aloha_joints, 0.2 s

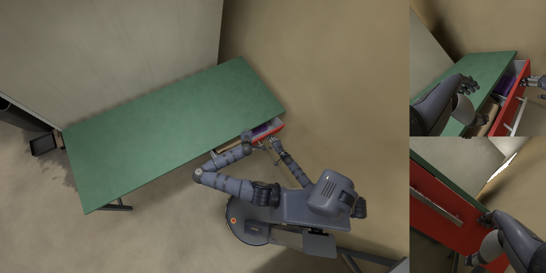R joints 9 7 -33 70 -36 10 45, 557 25 733, 56 42 -71, 57 42 70, 85, tips 15 -3 124, 21 97 125, 4 97 125, -13 97 122, -27 96 107. L joints 27 71 -42 137 28 -60 73, 466 236 967, 21 -20 -96, -98 -5 -21, 61, tips 15 -9 124, 21 -85 125, 4 -85 125, -13 -85 121, -27 -88 109. Torso joints 721. Base. Camera -61 495 2183, 38 4 -92, 13 -99 1
[0.470, 1.246, -0.741, 2.383, 0.487, -1.055, 1.276, 0.64, 0.015, -0.009, 0.124, 0.021, -0.085, 0.125, 0.004, -0.085, 0.125, -0.013, -0.085, 0.121, -0.027, -0.088, 0.109, 0.159, 0.116, -0.576, 1.226, -0.627, 0.179, 0.790, 0.89, 0.015, -0.003, 0.124, 0.021, 0.097, 0.125, 0.004, 0.097, 0.125, -0.013, 0.097, 0.122, -0.027, 0.096, 0.107, 0.721, 0.000, 0.000, 0.000]

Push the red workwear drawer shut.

[0.469, 1.246, -0.741, 2.382, 0.488, -1.053, 1.275, 0.64, 0.015, -0.008, 0.124, 0.021, -0.084, 0.125, 0.004, -0.085, 0.125, -0.013, -0.085, 0.121, -0.027, -0.088, 0.109, 0.206, 0.074, -0.573, 1.159, -0.627, 0.185, 0.779, 0.93, 0.015, -0.003, 0.124, 0.021, 0.104, 0.124, 0.004, 0.097, 0.125, -0.013, 0.097, 0.122, -0.027, 0.099, 0.106, 0.721, 0.000, 0.000, 0.000]
